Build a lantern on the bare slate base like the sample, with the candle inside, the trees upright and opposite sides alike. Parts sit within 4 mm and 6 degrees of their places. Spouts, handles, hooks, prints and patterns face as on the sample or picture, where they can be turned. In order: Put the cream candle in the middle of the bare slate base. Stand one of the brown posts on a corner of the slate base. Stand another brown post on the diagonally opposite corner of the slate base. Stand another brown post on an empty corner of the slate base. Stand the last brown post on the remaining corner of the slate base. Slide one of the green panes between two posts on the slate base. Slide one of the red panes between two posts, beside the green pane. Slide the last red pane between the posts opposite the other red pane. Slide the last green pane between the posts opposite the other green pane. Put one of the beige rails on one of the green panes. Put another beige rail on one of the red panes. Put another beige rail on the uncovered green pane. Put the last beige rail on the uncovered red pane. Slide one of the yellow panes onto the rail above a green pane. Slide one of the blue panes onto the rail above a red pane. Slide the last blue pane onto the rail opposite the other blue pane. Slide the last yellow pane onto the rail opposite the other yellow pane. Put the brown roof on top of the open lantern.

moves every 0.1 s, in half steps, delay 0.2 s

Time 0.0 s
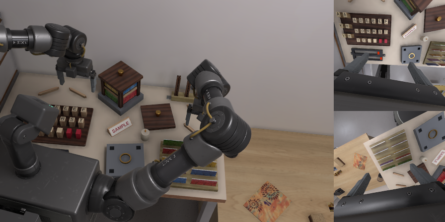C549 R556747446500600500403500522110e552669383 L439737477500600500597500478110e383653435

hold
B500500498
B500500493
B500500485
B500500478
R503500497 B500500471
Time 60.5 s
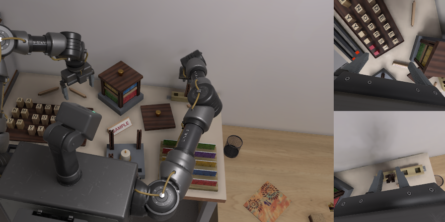C549 R553789550502587550600501494034e553720454 L434768500500600500574500567110e386677461

R502500500500500500500
hold
hold
hold
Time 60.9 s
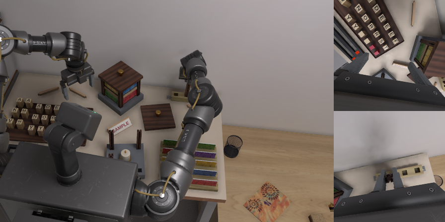C549 R553789550503587550600500495017e553720454 L434768500500600500574500567110e386677461

R498496500
R500478498
R498454498
R495428487498504502500
R486420470496510501500e501436480
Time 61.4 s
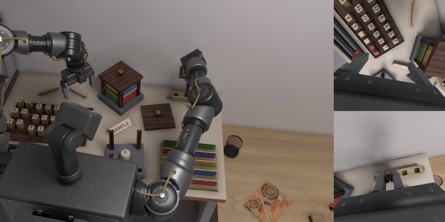C549 R553785550503587550600500494017e553717453 L434768500500600500574500567110e386677461

R473438438493520503500e522432468
R461468411491530504500e536444461
R456490396490536506500e539460464
R455502391491538504500e527470473
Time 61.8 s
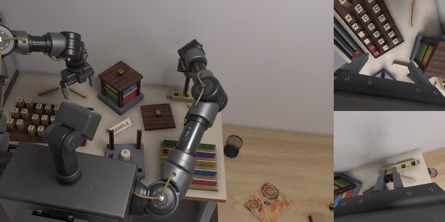C549 R548773539507588546598501481017e557705447 L434768500500600500574500567110e386678461

R453506391491540504500e515474481
R450506394491540502500e500468484
R449504392491540502500e481452485
R451506392492540500500e468444487
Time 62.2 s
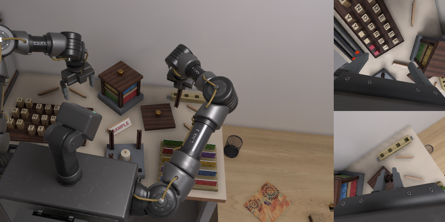C549 R539773517517591538589502455017e561698442 L434768500500600500574500567110e386678461

R451508390494540501500e460442487
R453506391496540499500e452442487
R453506391496540499500e445448489
R453506391497540497500e436450492
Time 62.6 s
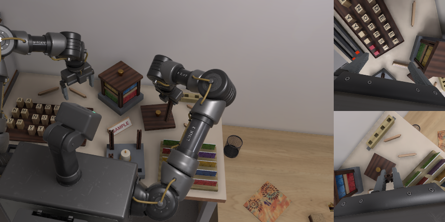C549 R529774495526592530573501432017e554687439 L434768500500600500574500567110e386677461

R451506390497540497500e428452492
R451506390497540495500e429464496
R451506390499540496500e421464494
R451506392499540494500e414464491
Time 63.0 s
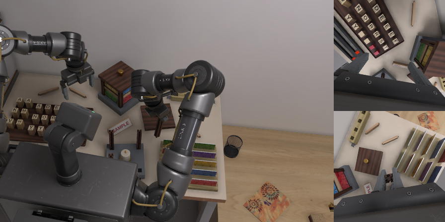C549 R520775472536591520551499414017e540677437 L434768500500600500574500567110e386678461

R451504392502540492500e412470490
R451506390502540492500e417482495
R454504397502536492500e425488497
R459508411502532492500e431496498
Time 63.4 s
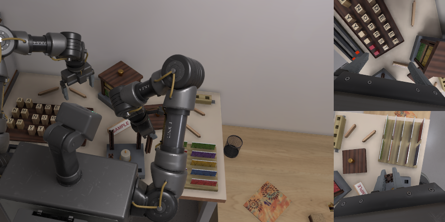C549 R510776450545589511526499403017e523671435 L434767500500600500574500567110e386678461

R472520436501522494500e445510508
R484528463500514498500e463518516
R491522484e482516514
hold
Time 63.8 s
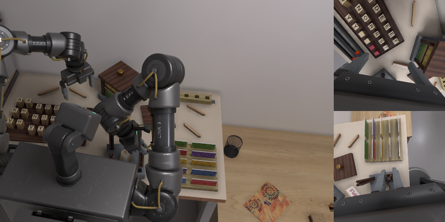C549 R504779437550587505510501400017e511672436 L434767499500600500574500567110e386677461

hold
hold
hold
hold
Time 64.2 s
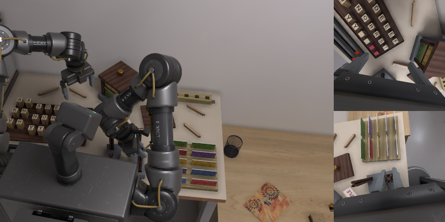C549 R504780436549587505509500400017e511673437 L434768500500600500574500567110e386678461

R500506500
R500512498
R500514498
R500516500
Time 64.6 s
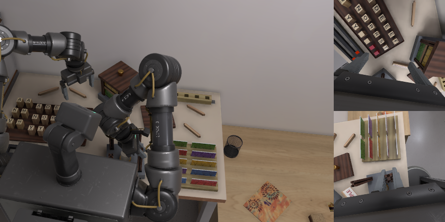C549 R504781436549587505509500400017e510674437 L434768500500600500574500567110e385677461

R500520500
R498526500
R498530500500500500500
R498534500
